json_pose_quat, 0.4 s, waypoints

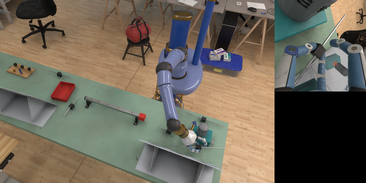R 665 123 62, 5 68 -73, 88 31 35, 32, tips 0 -19 146, 29 17 147, -15 14 151. Base. Camera 1338 -189 1249, -67 -6 -74, -9 100 1
{"arm": {"position": [0.665, 0.123, 0.062], "rotation": [0.171, -0.489, -0.790, -0.328], "gripper": 0.032, "thumb": [0.000, -0.019, 0.146], "index": [0.029, 0.017, 0.147], "middle": [-0.015, 0.014, 0.151]}, "base": [0.000, 0.000, 0.000]}

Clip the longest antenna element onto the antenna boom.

{"arm": {"position": [0.651, 0.093, 0.117], "rotation": [0.125, -0.611, -0.699, -0.349], "gripper": 0.017, "thumb": [0.000, -0.009, 0.142], "index": [0.030, 0.017, 0.147], "middle": [-0.006, 0.001, 0.146]}}
